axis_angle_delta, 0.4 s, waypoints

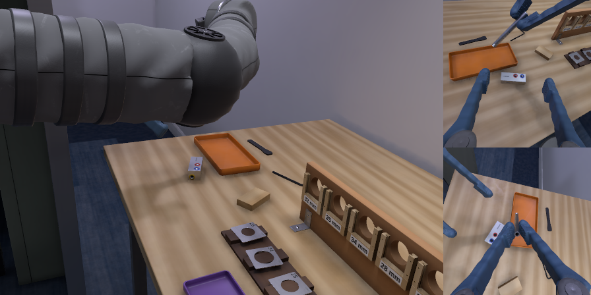R 752 -31 188, 39 53 -75, 92 -19 35, 8. L 678 52 134, 50 -64 -59, -79 -61 -1, 102. Camera 91 -671 471, 67 62 -40, 69 -72 4

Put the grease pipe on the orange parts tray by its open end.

right position: 6.2 0.9 -5.6; rotation: 0.50 0.32 -0.80 28.5; gripper: 0.0
left position: 0.0 0.1 0.1; rotation: 0.26 0.57 -0.78 0.2
